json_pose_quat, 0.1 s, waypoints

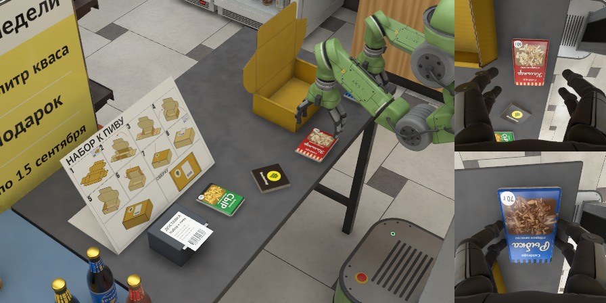R 391 -171 16, 0 0 -100, -100 1 0, 85, tips 18 -50 147, 18 50 146, -18 50 147, -18 -50 146. L 380 164 98, 0 0 -100, -100 -7 0, 106, tips 18 61 147, 18 -61 147, -18 -61 147, -18 61 147. Base. Camera -211 1406 1298, 43 -57 -70, -80 -61 0
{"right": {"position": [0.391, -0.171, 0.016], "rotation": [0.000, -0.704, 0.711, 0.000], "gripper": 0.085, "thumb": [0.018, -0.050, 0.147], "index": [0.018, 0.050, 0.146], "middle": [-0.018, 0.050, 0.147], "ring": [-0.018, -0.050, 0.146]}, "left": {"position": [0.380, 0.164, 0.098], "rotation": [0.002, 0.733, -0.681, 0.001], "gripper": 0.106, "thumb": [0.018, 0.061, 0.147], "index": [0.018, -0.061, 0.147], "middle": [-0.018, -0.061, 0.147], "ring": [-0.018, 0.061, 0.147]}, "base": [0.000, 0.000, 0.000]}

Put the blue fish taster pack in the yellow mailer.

{"right": {"position": [0.393, -0.169, 0.052], "rotation": [0.001, -0.704, 0.710, 0.000], "gripper": 0.070, "thumb": [0.018, -0.037, 0.147], "index": [0.018, 0.029, 0.145], "middle": [-0.018, 0.029, 0.146], "ring": [-0.018, -0.027, 0.145]}, "left": {"position": [0.381, 0.164, 0.098], "thumb": [0.018, 0.060, 0.147], "index": [0.018, -0.060, 0.147], "middle": [-0.018, -0.060, 0.147]}, "base": [0.000, 0.001, 0.000]}
